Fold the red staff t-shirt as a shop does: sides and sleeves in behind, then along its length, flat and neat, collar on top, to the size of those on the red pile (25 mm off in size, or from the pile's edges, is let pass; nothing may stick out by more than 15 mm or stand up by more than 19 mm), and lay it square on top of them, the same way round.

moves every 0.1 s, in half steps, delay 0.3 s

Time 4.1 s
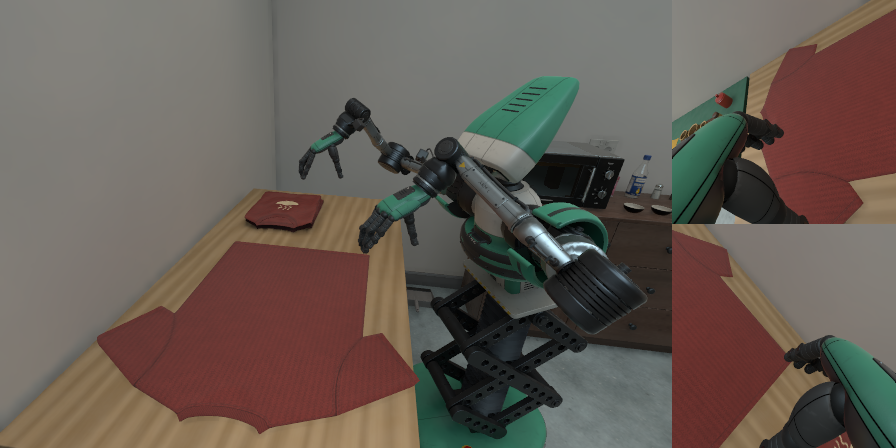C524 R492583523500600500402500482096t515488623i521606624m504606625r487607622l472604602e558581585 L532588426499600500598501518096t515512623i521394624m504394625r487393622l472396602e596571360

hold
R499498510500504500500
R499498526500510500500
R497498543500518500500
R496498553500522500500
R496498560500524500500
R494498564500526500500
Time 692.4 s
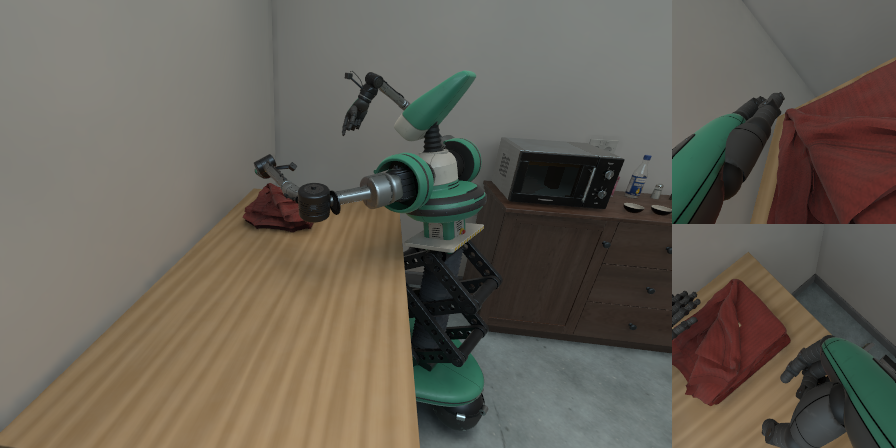C524 R513566628474573436466555576027t515518624i515576625m506543574r490540566l479539559e601559673 L436626606493595530520531407029t555396574i527357597m505346602r482355597l460377585e488597501

L535468469490484496500
L535470469490484496500t497499500
L533472471490484496500t496499500
L533474471491486495500t497499500
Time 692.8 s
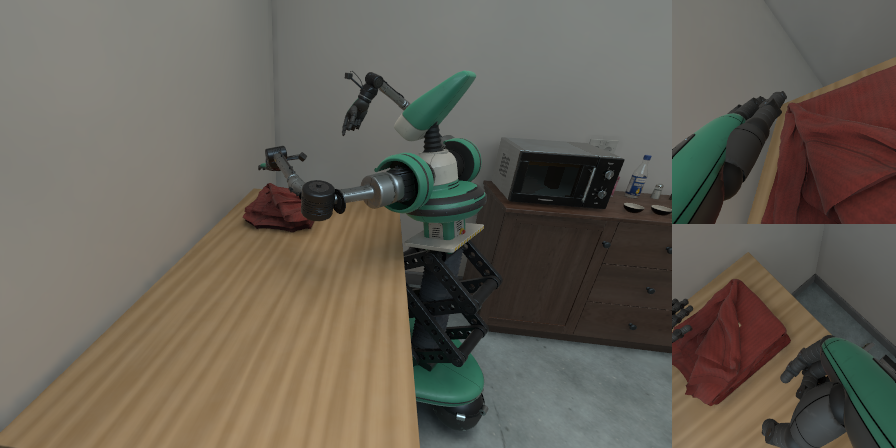C524 R513566628474573436466555576027t515518624i515576625m506543574r490540566l479539559e601559673 L443618600492597522531523408030t557397574i527357597m505347601r482355597l460377585e491592494

L533476471491486495500t502501500
L532482472493488496500t502501500
L530482475491488498500
L525484477491490498500
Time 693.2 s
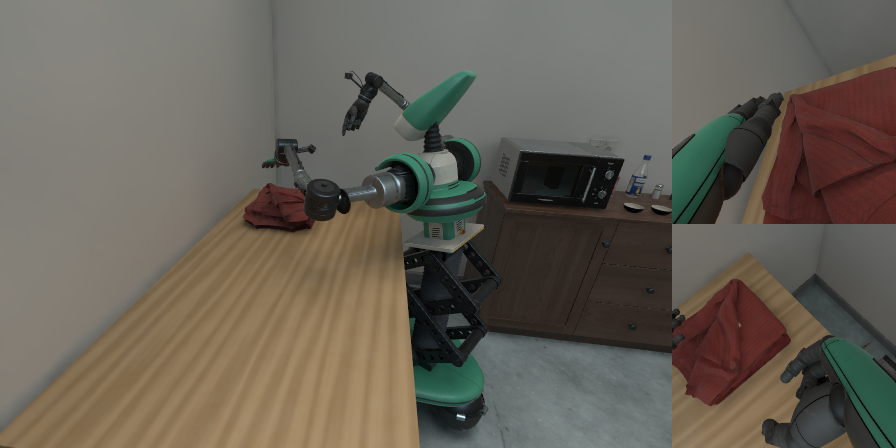C524 R513566628474573436466555576027t515518624i515576625m506543574r490540566l479539559e601559673 L450613594493599515542517411029t553395574i527357597m505347601r482355597l460377585e494590490

L524488479494490498500
L519494485496494499500
hold
L503498500498500499500
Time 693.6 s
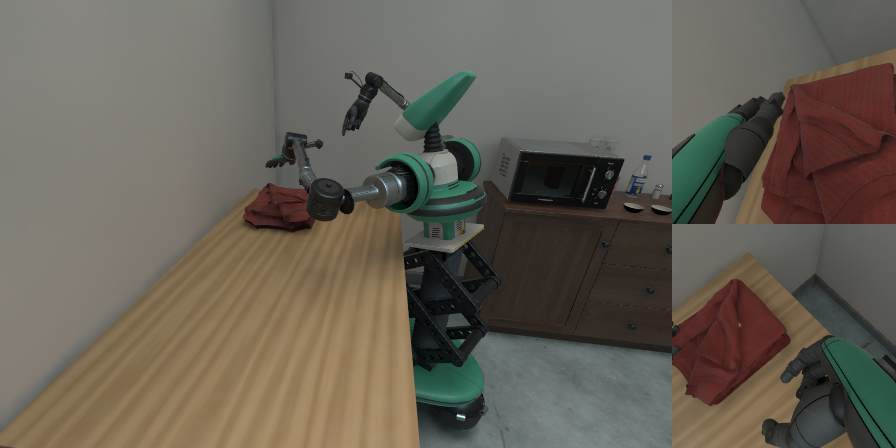C524 R513566628474573436466554576027t515518624i515576625m506543574r490540566l479539559e601559673 L456609589494599510550512414030t555396574i527357597m505347601r482355597l460377585e496588486

hold
hold
L500498500t505502501i499502502m500502503
Lt520520512i496511511m499523518r501511510l500502503
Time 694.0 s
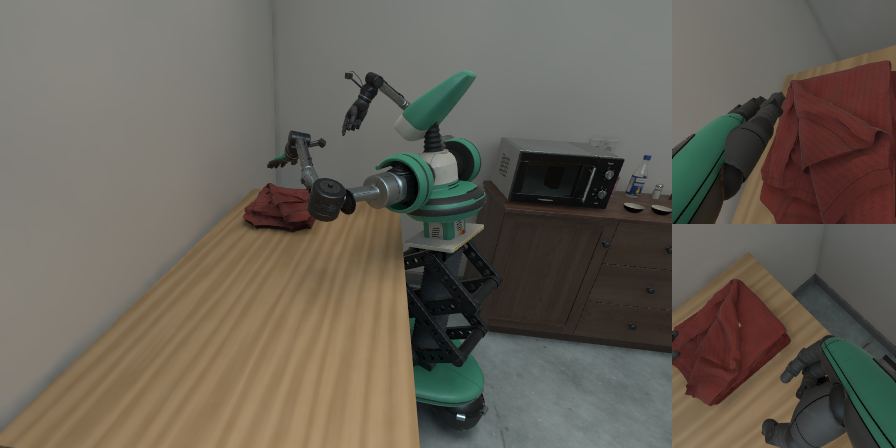C524 R513566628474573436466554576027t515518624i515576625m506543574r490540566l479539559e601559673 L457609587494599508552510415030t555396574i527357597m505347601r482355597l460377585e497588485

Lt521549531i492520518m499577520r503550523l503524517
Lt498577545i490529521m501603485r506592503l512566512
Lt455592540i493528517m503583455r507591466l518579482
Lt443572522m503537453r505556448l514558459
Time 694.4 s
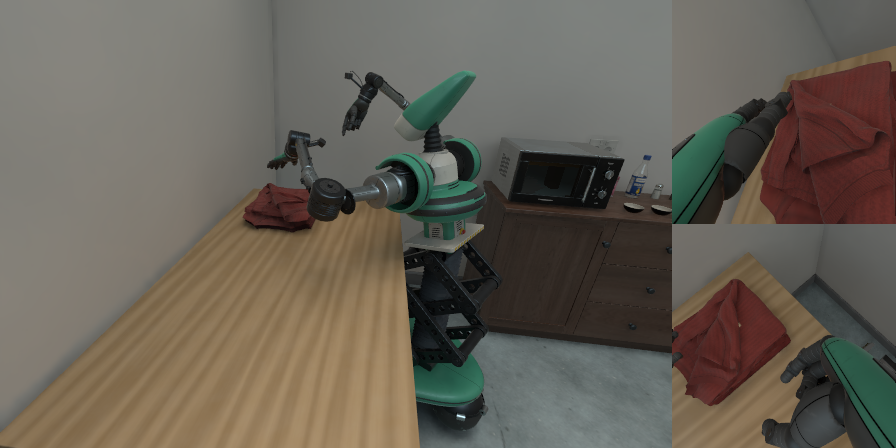C524 R513566628474573436466554576027t515518624i515576625m506543574r490540566l479539559e601559673 L457609587494599508552510415029t567405580i524362603m504359613r482361603l460378586e497588485

Lt454544504m501507477l510521465
Lt481518497i499503501m500501494
Lt491505499i500502501m500500498r500500495l501500494
L503502503500498500500i499503501r500500498l500499497
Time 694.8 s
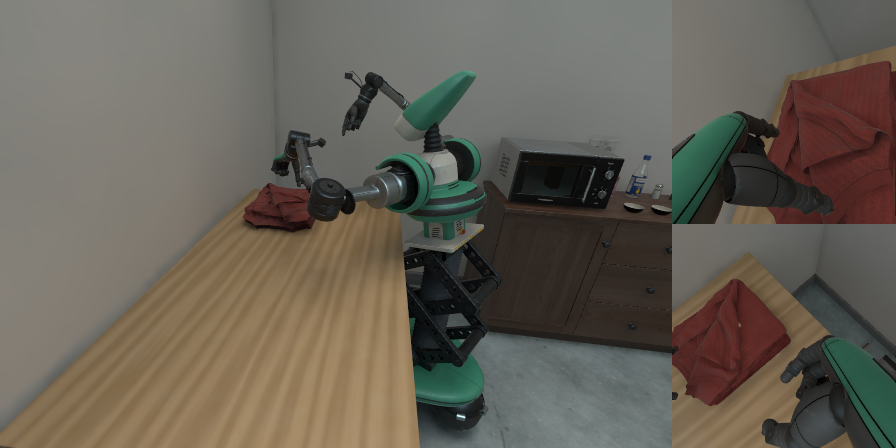C524 R513566628474573436466554576027t515518624i515576625m506543574r490540566l479539559e601559673 L457609587494599508551510415061t530500626i516392623m506456578r490460575l477461570e497588485

L506504505501492498500t496498500i500501500l500500497
L508504509503488497500t499496501
L509504511503486497500t499491502i500504502m500500499r500499499l501500499
L512506513501484496500t500496500m500501500
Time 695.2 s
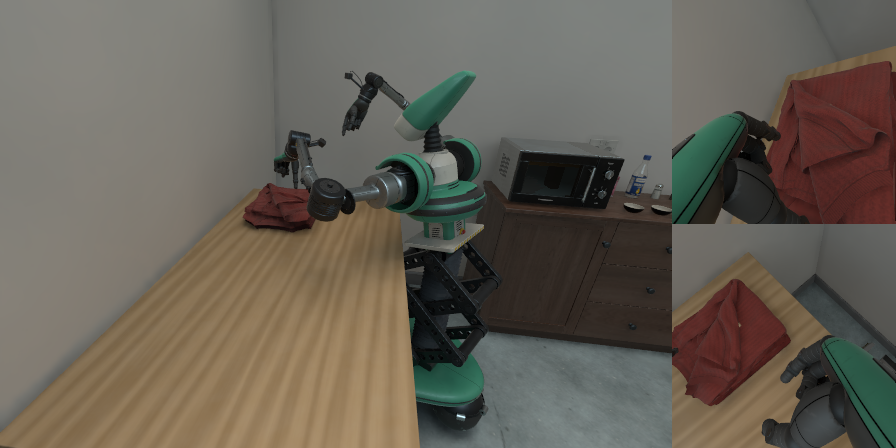C524 R513566628474573436466554576027t515518624i515576625m506543574r490540566l479539559e601559673 L458609587494599508552510415069t516510624i515396624m506456574r490460566l478461560e497588485

L512508513501482496500t500497500
L511510515501480496500t500494500i500506501m500500498r500500499l500500498
L512510516501480496500t499500500i500503500m500499500r500500501l500501500
L515510516502478494500t500496501i500505501m500500499r501500500l500500499
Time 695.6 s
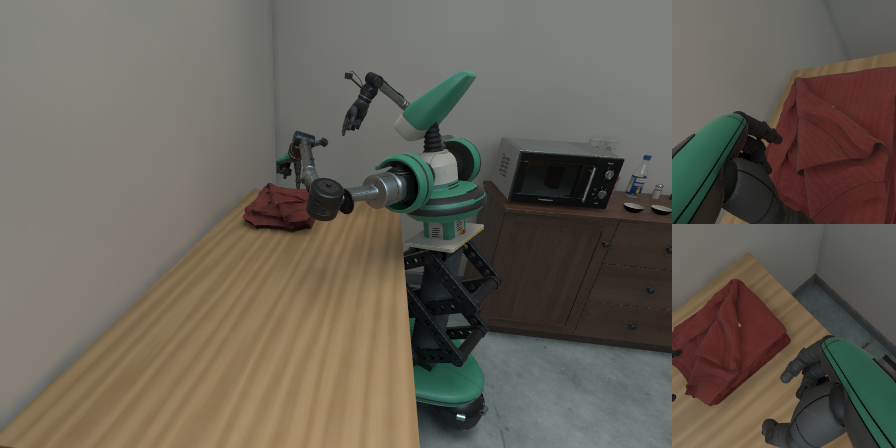C524 R513566628474573436466554576027t515518624i515576625m506543574r490540566l479539559e601559673 L460610590496599510561510422059t515503625i515401626m506457574r490460566l479461560e496588486

L515510516502478494500t500499499i500499499m500500501r500500501l500500501
L515512516502476494500t500497499i499503499
L514512517502476494500t500498499i500502499m500500501e487498521
L514512517502476494500t500495500i500504500
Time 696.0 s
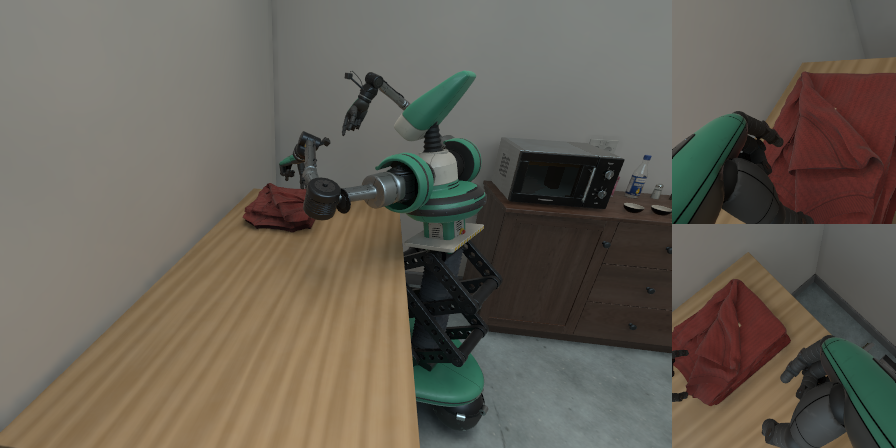C524 R513566628474573436466554576027t515518624i515576625m506543574r490540566l479539559e601559673 L462612593499599511573509432055t515501625i515405626m506456573r490460566l479461559e494589489

L514512517502476494500t500494500i500506500
L514514517502474494500t500494500
L514514517504474495500t500495500i500505500
L514512517504474495500t500495500i500505500
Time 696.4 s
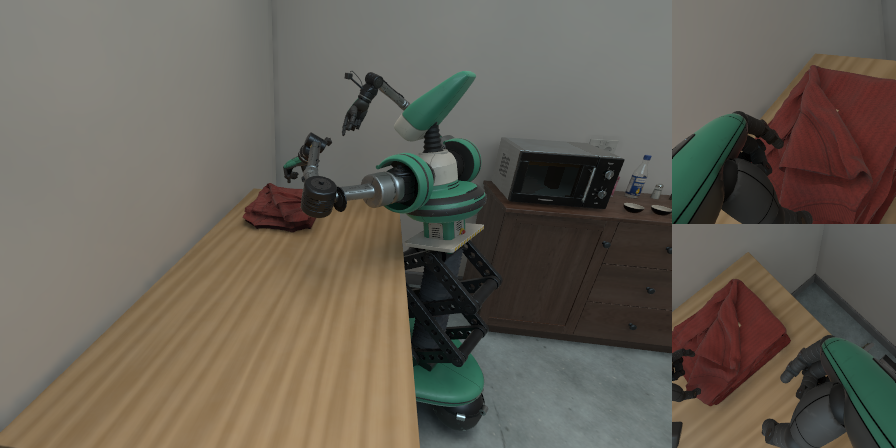C524 R513566628474573436466554576027t515518624i515576625m506543574r490540566l479539559e601559673 L465615597501599513583506445049t515496624i515408625m506457574r490460566l478461560e491589493

L514514517504474495500t500495500i500505500
L512514516505474497500t500495500i500505500
L512516516505474497500i500505500
L511514515505474497500t500497500i500505500
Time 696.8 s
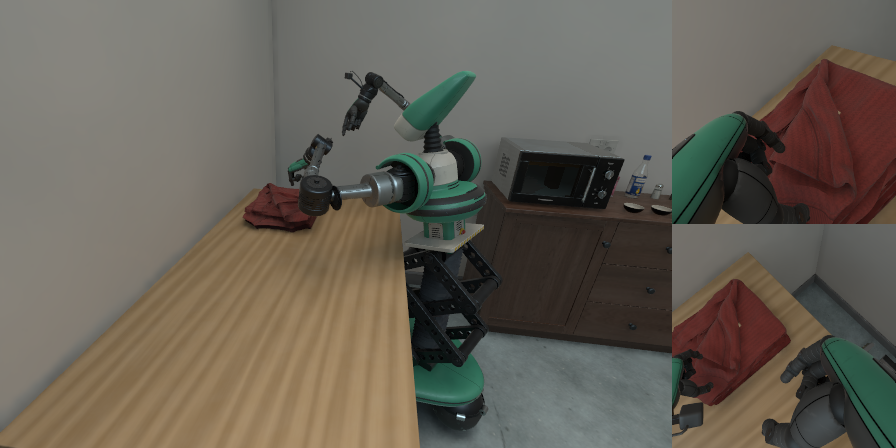C524 R513566628474573436466554576027t515518624i515576625m506543574r490540566l479539559e601559673 L468618601502599516592504462039t515490624i515416625m506457574r490460566l478461560e488590499

L512514513507474498500t500497500i500505500
L512514513507474498500t500497500i500505500
L512516513507476498500t500496500i500505500
L509516514507476498500t500496500i500505500
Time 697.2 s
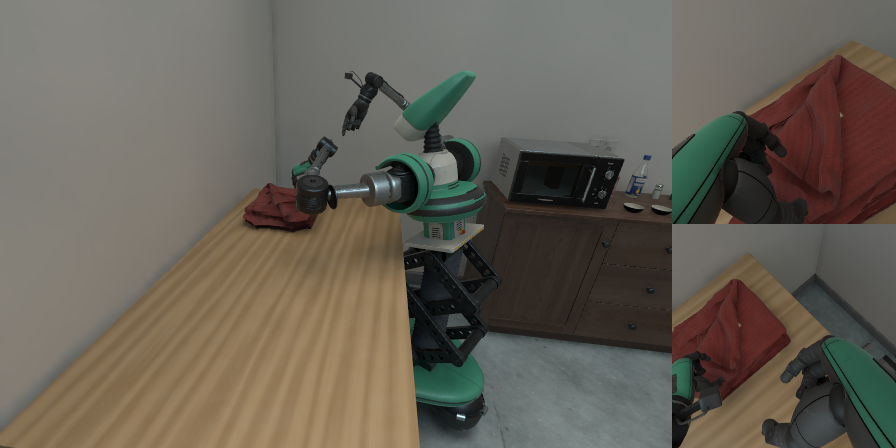C524 R513566628474573436466554576027t515518624i515576625m506543574r490540566l479539559e601559673 L471621604501598521598503480032t515486624i515422625m506457574r490460566l478461560e486592505

L509516514506478500500t500496500i500505500
L511514512506478500500t500496500i500505500
L509512511506478500500t500496500i500505500e495502524
L508512509506480500500t500496500
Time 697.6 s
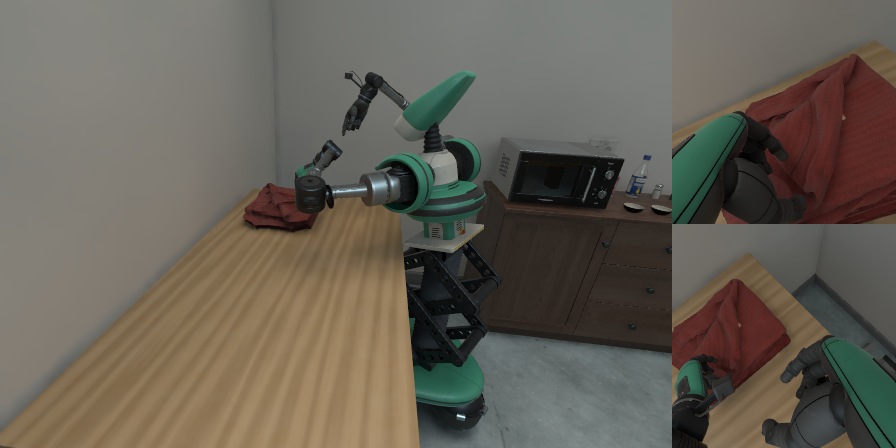C524 R513566628474573436466554576027t515518624i515576625m506543574r490540566l479539559e601559673 L473624607499596526600502497024t515481624i515427625m506457574r490460566l478461560e484594510

L508512509506482500500t500496500
L508514509506482500500t500499500
L506510508506482500500t500497499i500505499m500500499r500500499l501500499
L505510507506484500500t500498500i499500500m499500500r501500500l501500500
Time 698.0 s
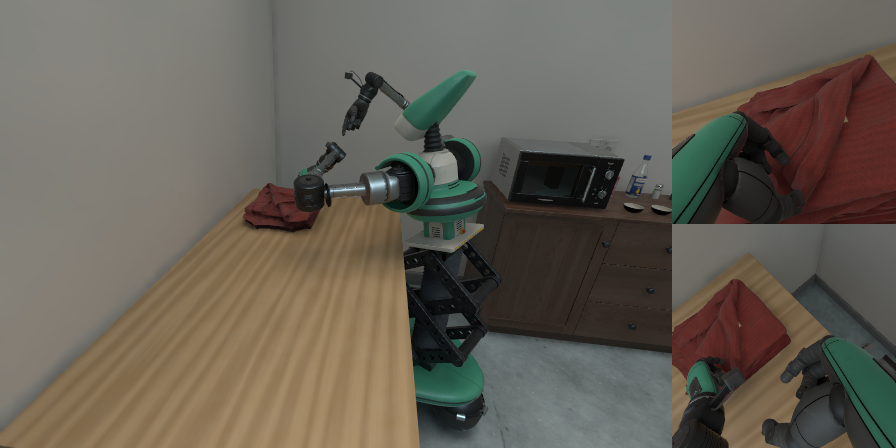C524 R513566628474573436465554576027t515518624i515576625m506543574r490540566l479539559e601559673 L474627610495595530599502512018t515477624i515432625m506457574r490460566l478461560e483595516

L506510505503488500500t500497500i500503500m499500500r500500499
L505506504503492500500t500494499i501505499m500500498r500500498l500500499
Lt499500500i500501500m501500500r499500500l500500501
L500500500500498500500t500501500i500497500m500500501r500500501
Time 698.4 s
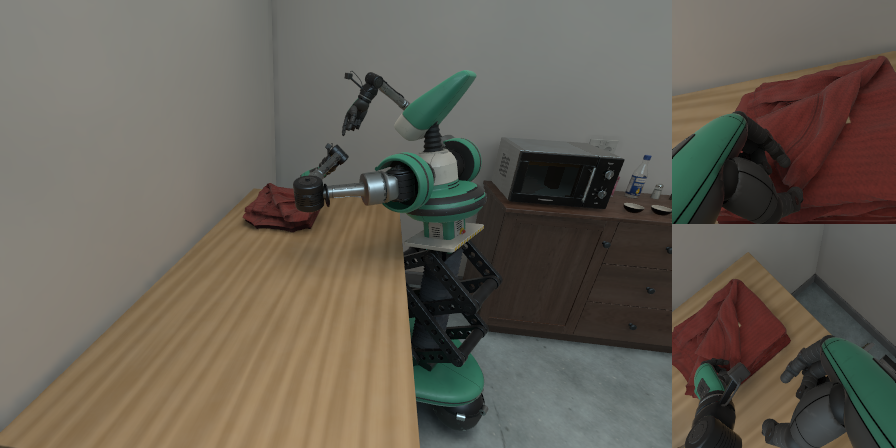C524 R513566628474573436466554576027t515518624i515576625m506543574r490540566l479539559e601559673 L475629611492594533597501524014t515474624i515435625m506457574r490460566l479461559e483597520

Lt500503501i499495501l500500501
hold
L499502502
L496506502
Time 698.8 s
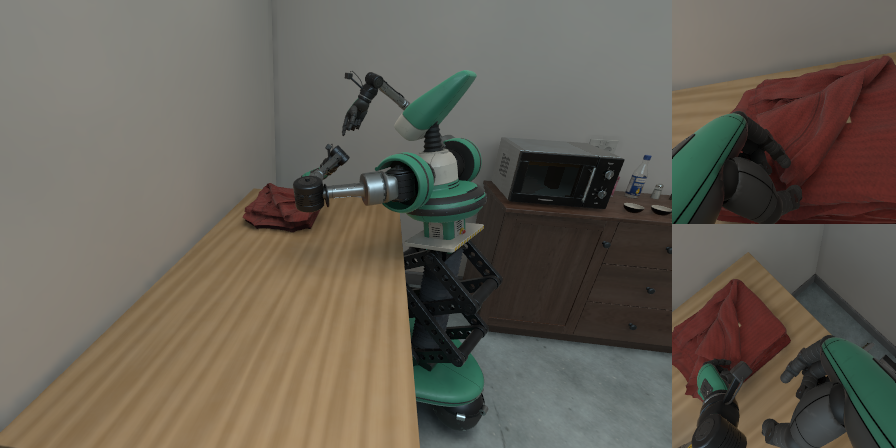C524 R513566628474573436466554576027t515518624i515576625m506543574r490540566l479539559e601559673 L476630612491594533596500526012t515473624i516435625m506457574r490460566l479461560e483598521

L495514503498500499500
L495520503
L496522505
L496524502
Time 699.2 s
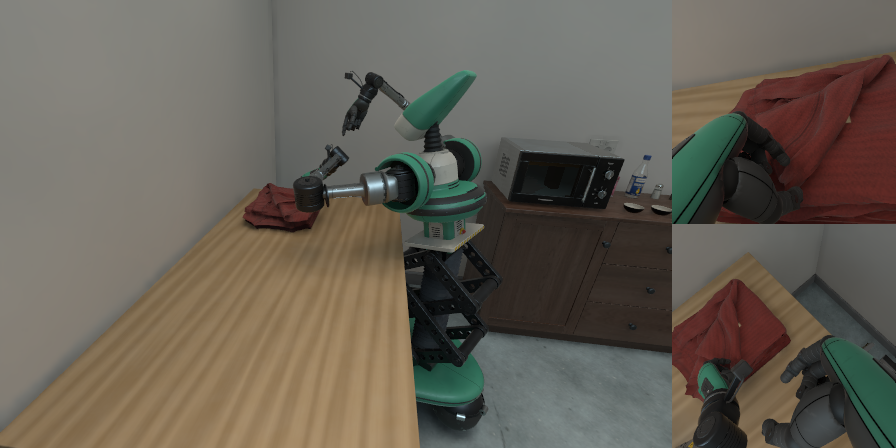C524 R513566628474573436466554576027t515518624i515576625m506543574r490540566l479539559e601559673 L475631612491594533596500526014t515474624i515433626m506457575r490460566l479461560e483598522

L497522500
L500518500
L500514500
L500512500
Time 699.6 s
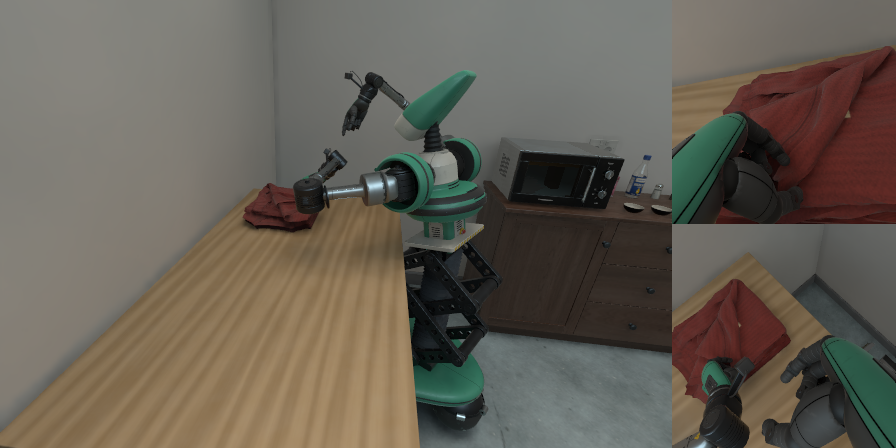C524 R513566628474573436466554576027t515518624i515576625m506543574r490540566l479539559e601559673 L474636613491594532597500526014t515474624i515433626m506457575r490460566l479461560e483600522

L501510498
L501506498
hold
Li500500499
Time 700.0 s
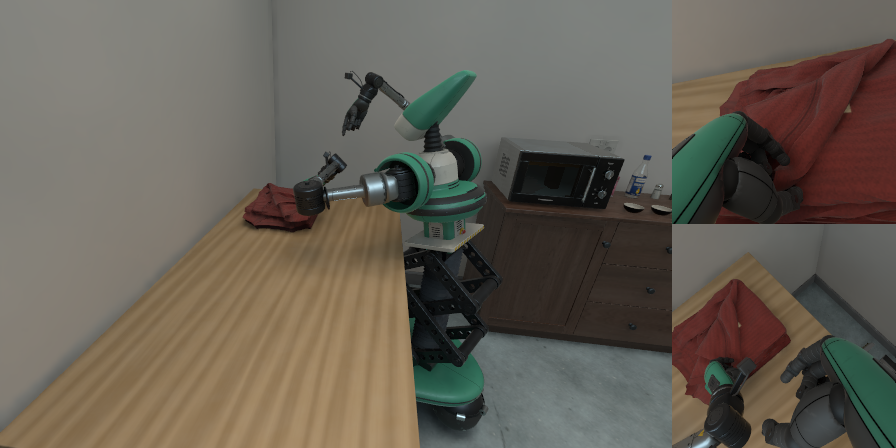C524 R513566628474573436466554576027t515518624i515576625m506543574r490540566l479539559e601559673 L474639613491594532596500526014t515474624i515433626m506457575r490460566l479461560e483601522

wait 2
L500500500501500498500t500499500i499499500
L499500502504500495500i500499500
L496500502504498493500t501493498i501505499m500500499r500500499l500500499
L493500499504498493500t501486496i502512497m500500497r500500497l501500497
L494500498502500494500t501483495i502515496
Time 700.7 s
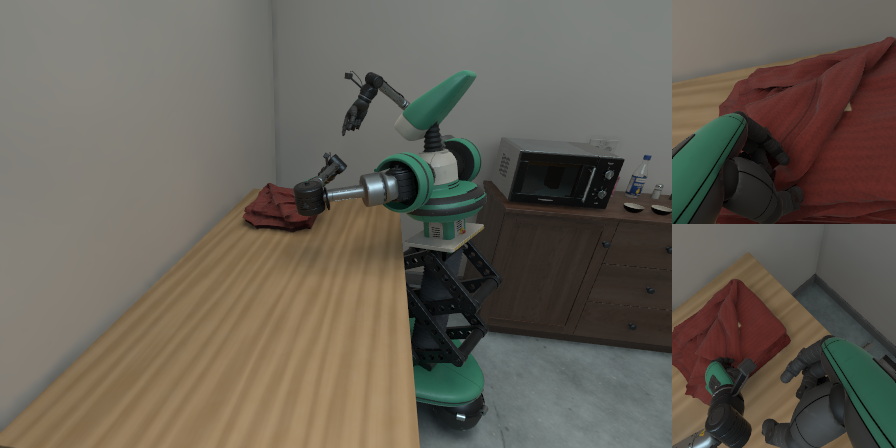C524 R513566628474573436466554576027t515518624i515576625m506543574r490540566l479539559e601559673 L474639613491594533597500526014t515474624i515432625m506457575r490460566l479461560e483601521

L494500498501502496500i501512497m500500497r500500497
L496500499501500496500m500500497r500500497l501500497
L496500499t501494498i501506498m500500497
L496500499t501493498i501507498m500500497r500500497
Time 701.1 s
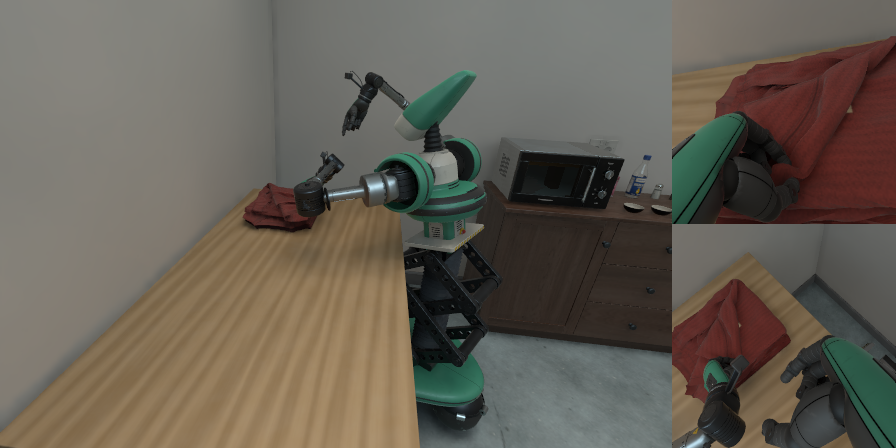C524 R513566628474573436466554576027t515518624i515576625m506543574r490540566l479539559e601559673 L473639613495594535596495527000t516463621i517441623m506457572r490460564l479461557e483601520

Lt501492498m500500497r500500497l500500498
Li501508498m500500497l500500498
Lt501491497m500500497r500499497l500499498
Lt501490497i501509497m500500497
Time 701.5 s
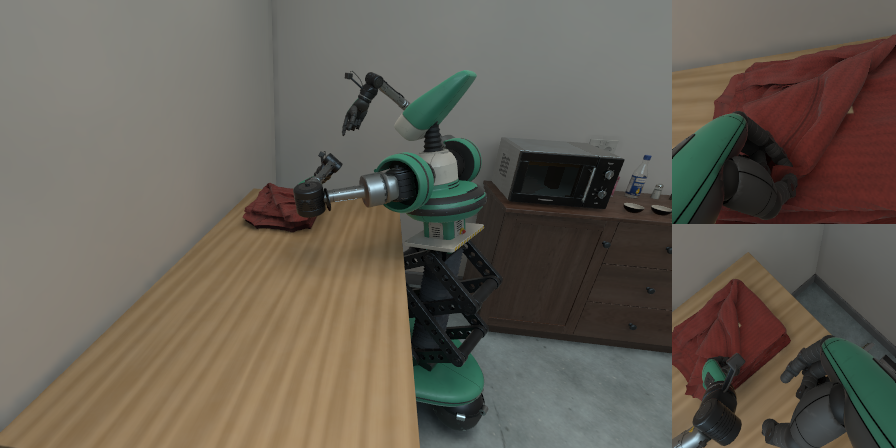C524 R513566628474573436466554576027t515518624i515576625m506543574r490540566l479539559e601559673 L472640613497593535596493527000t516460621i517444622m506457569r490460561l479461555e483601519

Li501510497l500499499
Lm500499498r499499499l500499499
hold
Lt501488496i502511496r499499499l500499499
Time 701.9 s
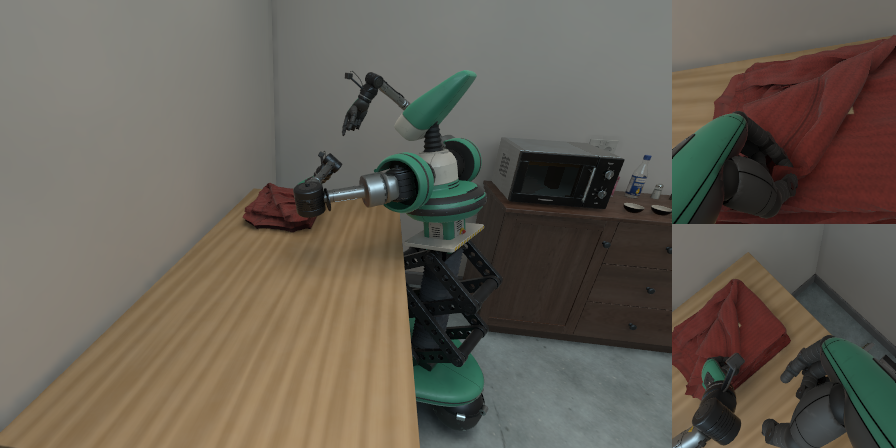C524 R513566628474573436466554576027t515518624i515576625m506543574r490540566l479539559e601559673 L472639612497593535596493527000t516460622i517444623m506456565r491459558l479460552e483601519

Lr500499499
hold
Lr500499499
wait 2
L500490500498502499500r500499500e497490497
L498482499500502497500e497486497
L497476497501502496500
L496474499501502496500
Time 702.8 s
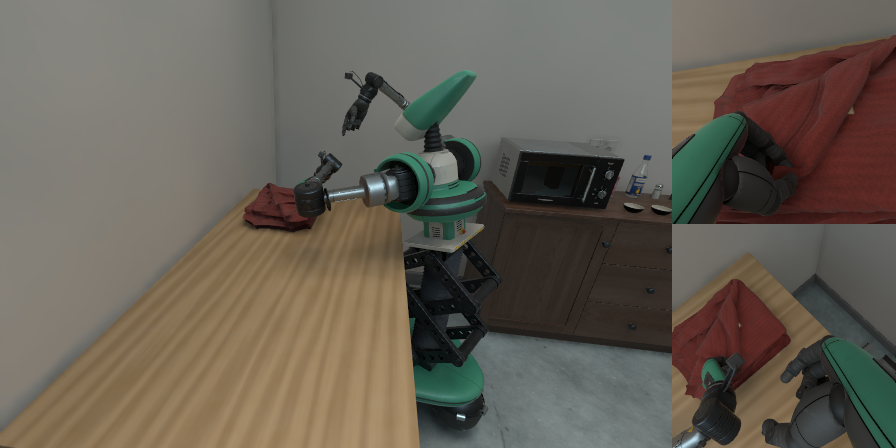C524 R513566628474573436466554576027t515518624i515576625m506543574r490540566l479539559e601559673 L472639612497594535596493527000t516460623i517444624m506455563r490457556l478459551e483601519

L494470498501504496500t501488496
L493468496
L488466495501504496500
L486466495501504496500i501512495
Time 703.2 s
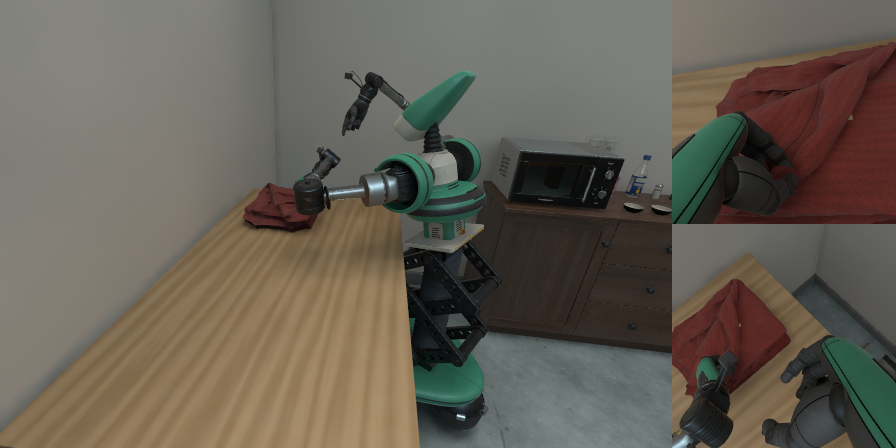C524 R513566628474573436466554576027t515518624i515576625m506543574r490540566l479539559e601559673 L471635612500593536596490525000t516460623i517444624m506455563r490457556l478459551e483599518

L481466494502504494500t501488495
L478464492502504494500
L474464490501504496500
L471466488501504496500
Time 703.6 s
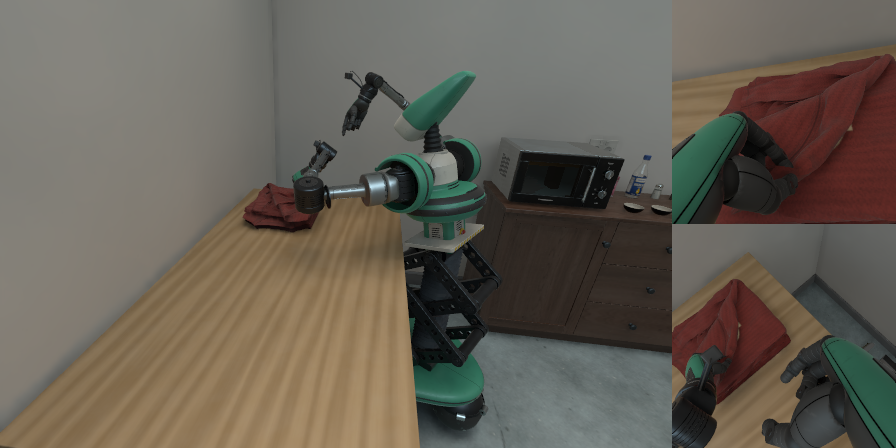C524 R513566628474573436466554576027t515518624i515576625m506543574r490540566l479539559e601559673 L469628611504593536597487522000t515460623i516444624m506455563r490457556l478459551e483597516

L467466487501504493500
L464468487501504493500
L461470484502504494500
L456474483502504494500e503486484
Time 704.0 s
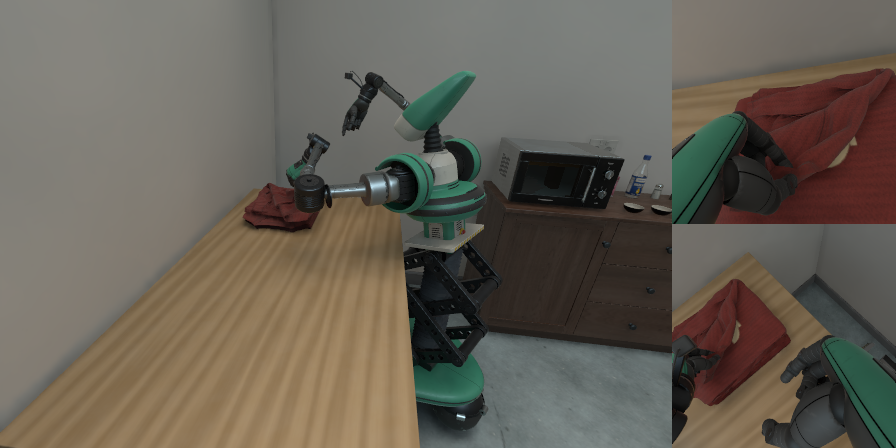C524 R513566628474573436466554576027t515518624i515576625m506543574r490540566l479539559e601559673 L463621609509592537597483520000t515460623i516444624m506455563r490457556l478459551e483594514

L455478482502504494500
L454480483501504496500
L452484482501504496500
L451488481502504494500
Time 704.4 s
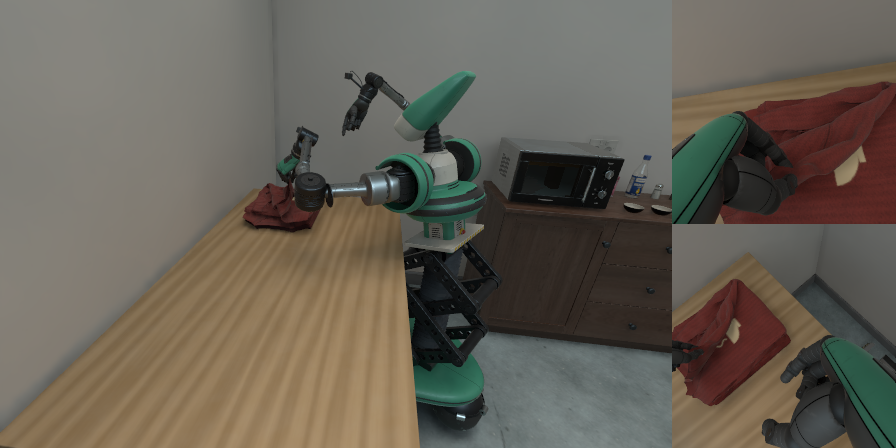C524 R513566628474573436466554576027t515518624i515576625m506543574r490540566l479539559e601559673 L455615606514591538596478517000t515460623i516444624m506455563r490457556l478459551e484592511

L451492481502504494500
L451496481502504494500
L452500482501504496500
L454504483501504496500
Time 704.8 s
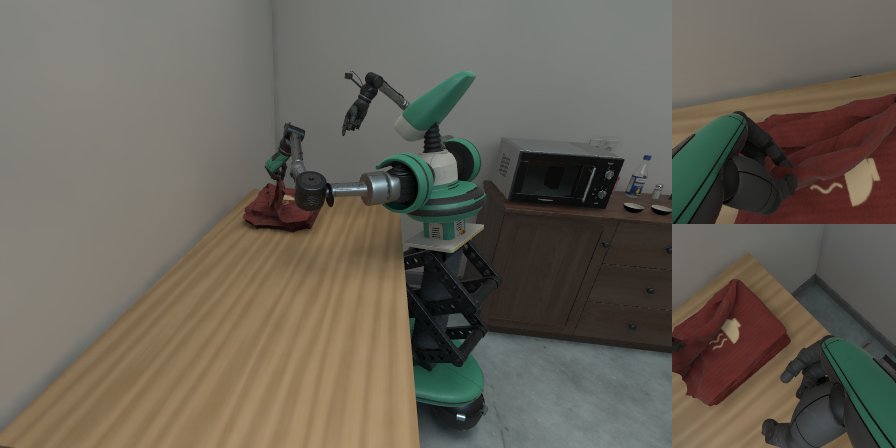C524 R513566628474573436466554576027t515518624i515576625m506543574r490540566l479539559e601559673 L445612602519590538596474514000t515460623i516444624m506455563r490457556l478459551e484591510

L455506485501504496500
L458508484502504494500
L461512484
L464514487501502496500
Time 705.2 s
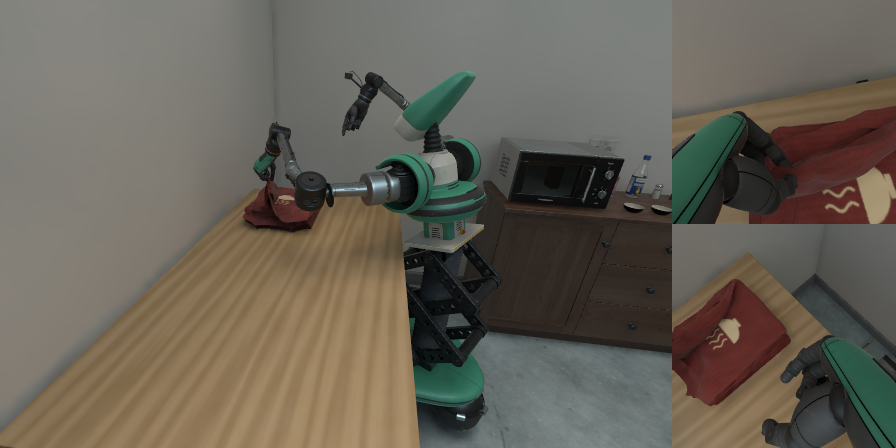C524 R513566628474573436466554576027t515518624i515576625m506543574r490540566l479539559e601559673 L436613598524589538595470510000t515460623i516444624m506455563r490457556l478459551e484591510

L465514488501502496500
L470514489501504496500
L474516490
L478516492501502498500
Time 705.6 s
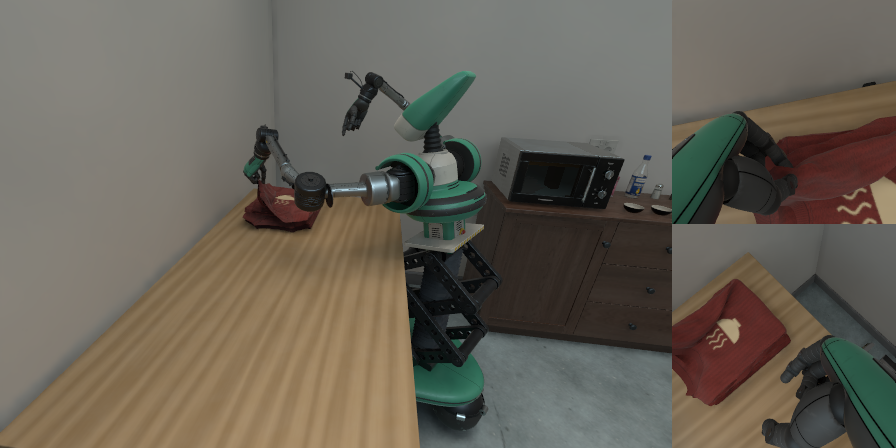C524 R513566628474573436466554576027t515518624i515576625m506543574r490540566l479539559e601559673 L428615595528588538594467508000t515460623i516444624m506455563r490457556l478459551e484592511

L481516491501502496500
L484514494
L490508496
hold
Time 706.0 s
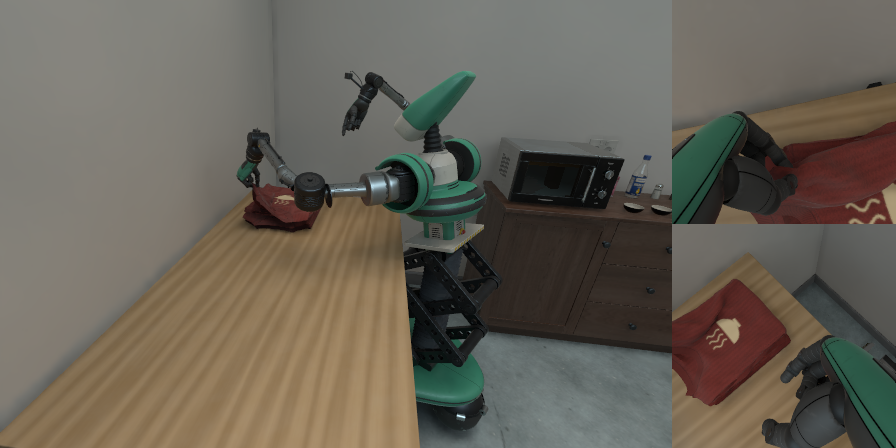C524 R513566628474573436466554576027t515518624i515576625m506543574r490540566l479539559e601559673 L422619593531587538593464506000t515460623i516444624m506455563r490457556l478459551e484593513

hold
hold
hold
hold
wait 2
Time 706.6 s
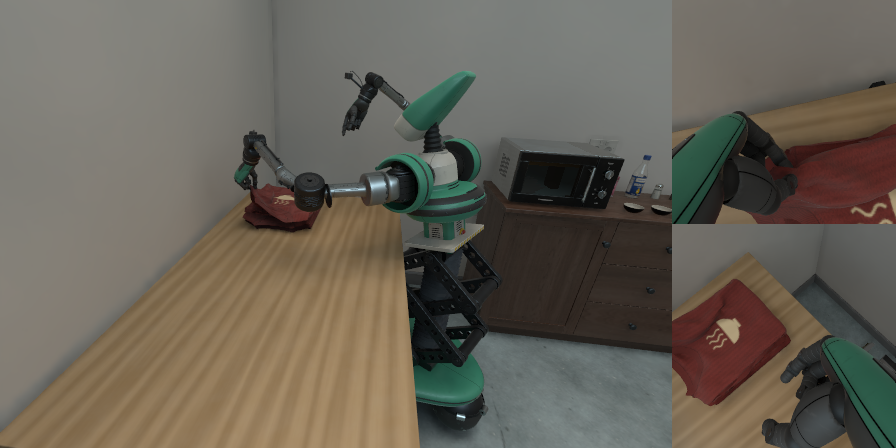C524 R513566628474573436466554576027t515518624i515576625m506543574r490540566l479539559e601559673 L421620592532587538593463505000t515460623i516444624m506455563r490457556l478459551e483593514

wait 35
L497504497501502498500
L493506496
L490510496500502497500e500494503
L490510496500502497500
L488514495501502496500
L488516495503502497500
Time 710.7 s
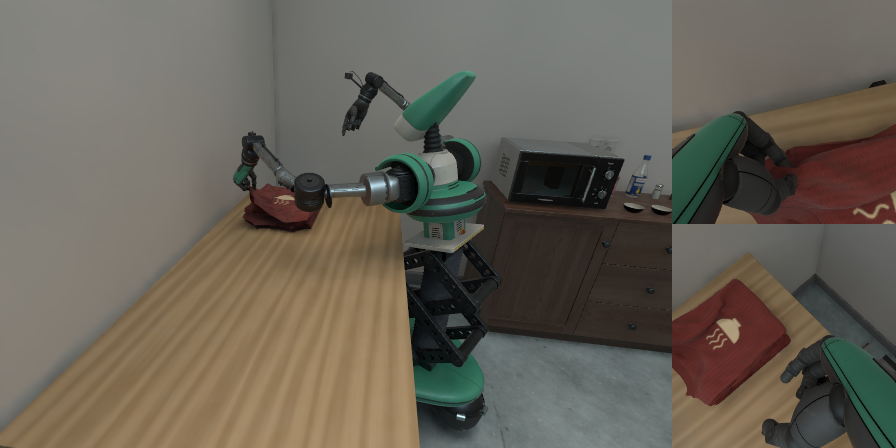C524 R513566628474573436466554576027t515518624i515576625m506543574r490540566l479539559e601559673 L420621592533586538593463504000t515460623i516444624m506455563r490457556l478459551e483594514

L487516497503502497500
L487516497
L488518495
L491520495
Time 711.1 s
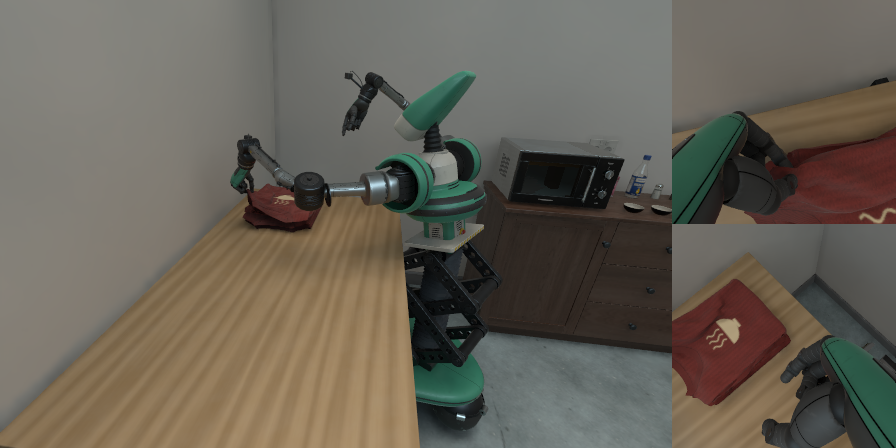C524 R513566628474573436466554576027t515518624i515576625m506543574r490540566l479539559e601559673 L417624591536585539592460502000t515460623i516444624m506455563r490457556l478459551e483593515

L491518495500500500500
L491518498
L493518496
L494516498
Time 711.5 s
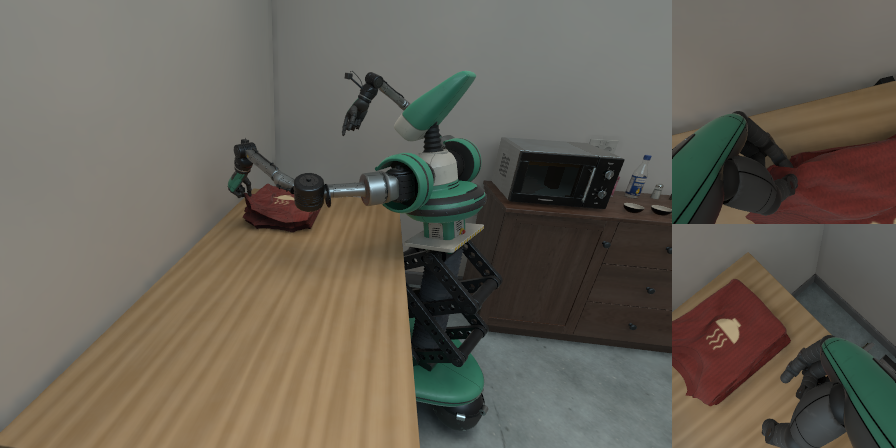C524 R513566628474573436466554576027t515518624i515576625m506543574r490540566l479539559e601559673 L415629590537585538591459502000t515460623i516444624m506455563r490457556l478459551e483594516

L494514498
L496510499
L498506499
hold
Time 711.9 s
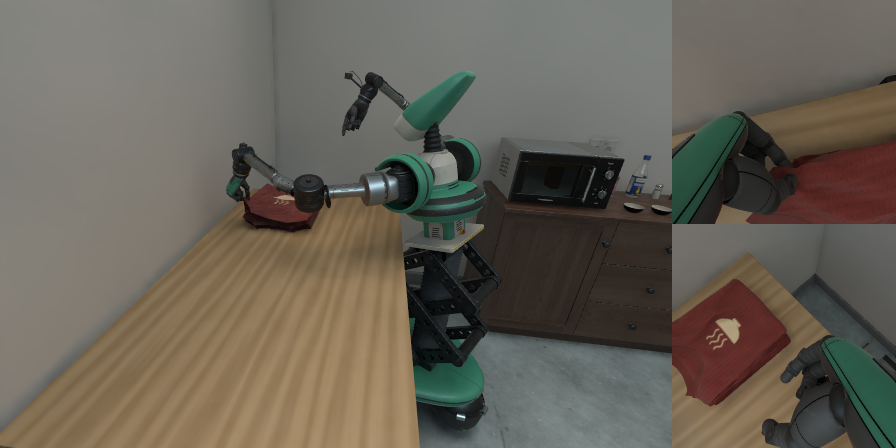C524 R513566628474573436466554576027t515518624i515576625m506543574r490540566l479539559e601559673 L414632590537585538591459502000t515460623i516444624m506455563r490457556l478459551e483596517

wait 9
L498502499
L497506497
L496508499
L497510500
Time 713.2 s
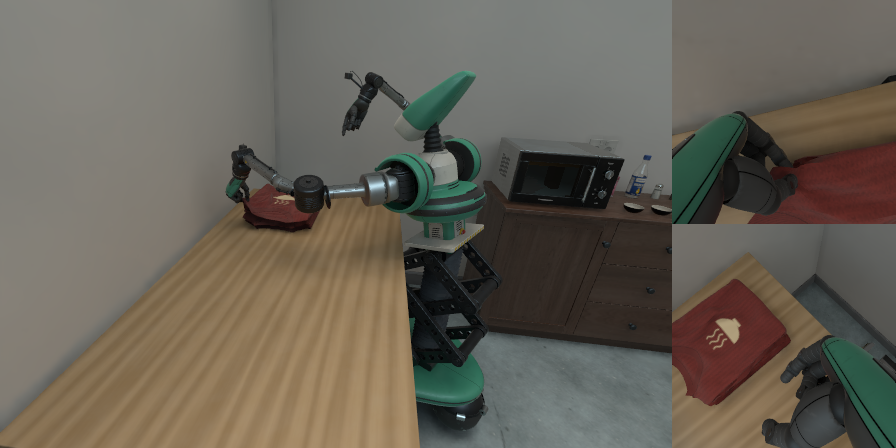C524 R513566628474573436466554576027t515518624i515576625m506543574r490540566l479539559e601559673 L413633590537585538591459502000t515460623i516444624m506455563r490457556l478459551e483596517

L497510500
L497510500499500502500
L497510500500500503500
L497510500500500506500
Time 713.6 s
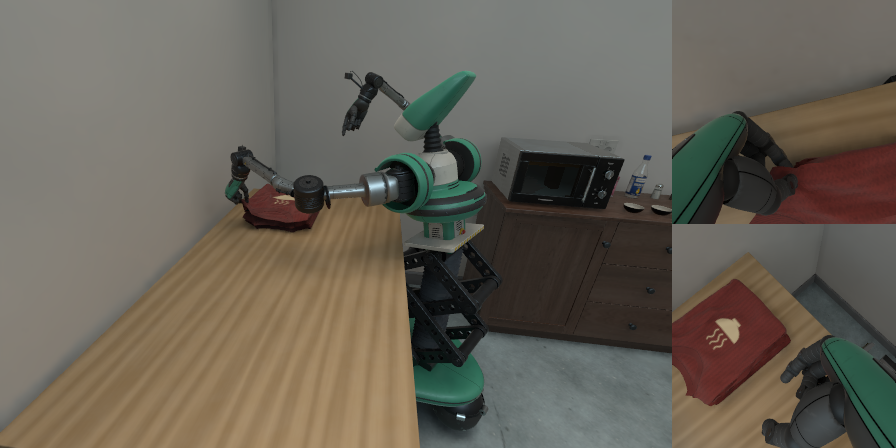C524 R513566628474573436466554576027t515518624i515576625m506543574r490540566l479539559e601559673 L412635589537585538591459502000t515460623i516444624m506455563r490457556l478459551e483597517

L497510500
L498506499500500503500
L500504500
hold
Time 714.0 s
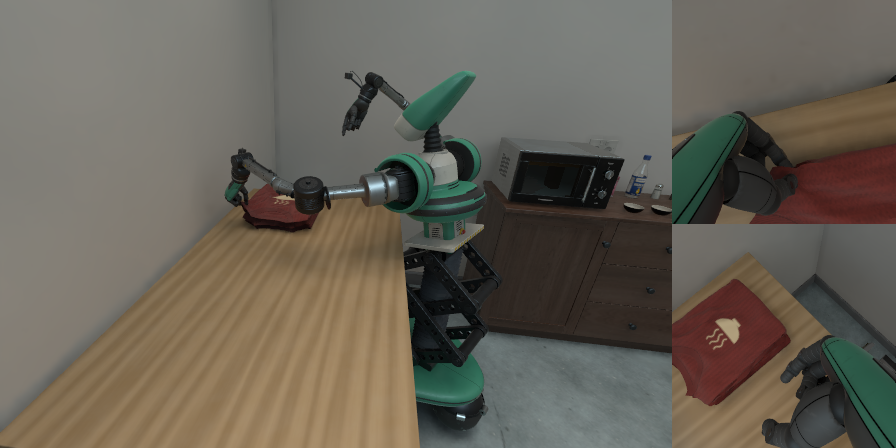C524 R513566628474573436466554576027t515518624i515576625m506543574r490540566l479539559e601559673 L412637589535585538592461502000t515460623i516444624m506455563r490457556l478459551e483597517

L500500500
hold
L498500499499500502500
L496498499499500504500t501492497i501508497m500500502r500501502l500501501
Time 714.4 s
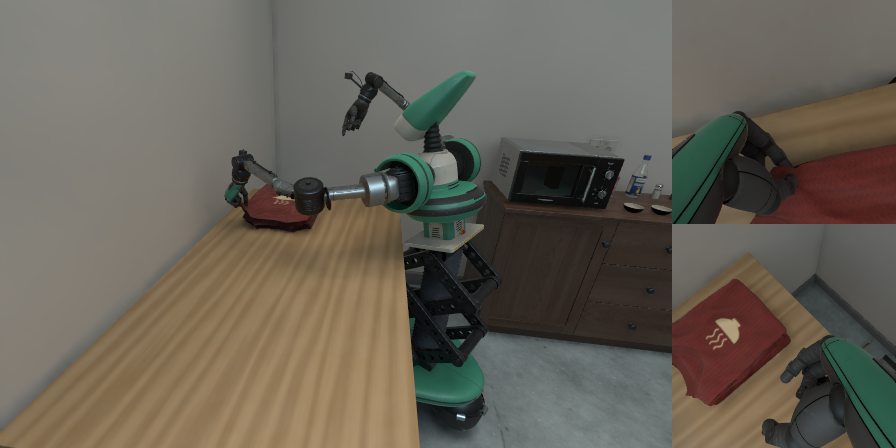C524 R513566628474573436466554576027t515518624i515576625m506543574r490540566l479539559e601559673 L411638589534586538593462502000t515460623i516444624m506455563r490457556l478459551e483598517

L490498499499498510500t500502500i500499500m500500504r500501504l501502506
L487498499499498513500t500509501i499493501m500500507r500504507l501502505
L490498499501500514500t500509502i499493502m500501505r500502508l500501504
L493496499501500514500t500512501i499491501m500500503r500501505
L493496499500500516500t500506501i500496501m500500502r500499503l500500502
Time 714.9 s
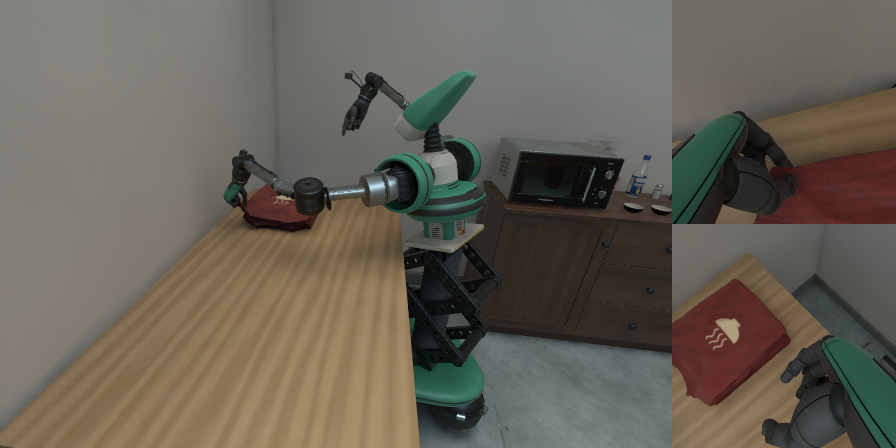C524 R513566628474573436466554576027t515518624i515576625m506543574r490540566l479539559e601559673 L410638589530588538594467503000t515461623i516443624m506456566r490458559l479460554e483598516

L494494500500500516500t500507500i500494500m500500502
L497494500501500514500m500500502r500500501
L498490499499500513500m500500502l500500502
L500490500499500510500m500500502
